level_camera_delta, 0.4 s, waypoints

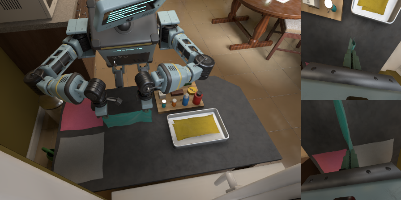R -231 746 440, -1 100 0, 16 1 -99, 3. L -31 745 473, 0 100 0, 16 0 -99, 3. Base. Camera 925, -1 81 58, 100 1 0

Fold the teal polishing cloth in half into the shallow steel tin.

R500500500500500500501 L500500500500500500501 B500500500
